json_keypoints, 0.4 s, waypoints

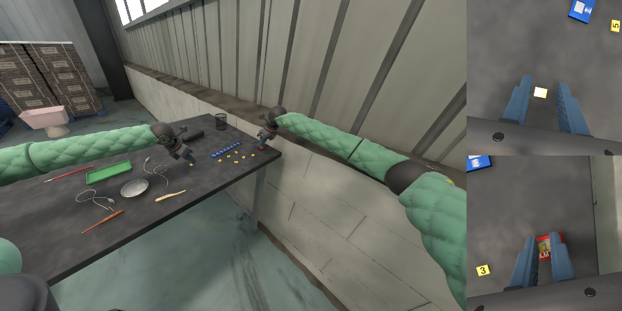R 935 63 23, 19 30 -93, 85 -53 0, 15. L 691 378 33, 44 -21 -87, -41 -91 1, 29. Camera 148 26 484, 79 20 -57, 25 -97 0
{"right": {"points": [912.6, 26.7, 135.1, 920.3, 72.0, 22.9, 949.9, 53.7, 22.9]}, "left": {"points": [637.6, 403.3, 137.3, 680.7, 356.0, 32.8, 701.1, 400.9, 32.5]}}

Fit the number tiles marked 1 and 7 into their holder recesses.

{"right": {"points": [912.9, 28.1, 131.5, 923.5, 71.6, 19.3, 947.2, 57.0, 19.3]}, "left": {"points": [637.5, 403.3, 137.4, 680.5, 356.0, 32.9, 700.9, 400.8, 32.6]}}
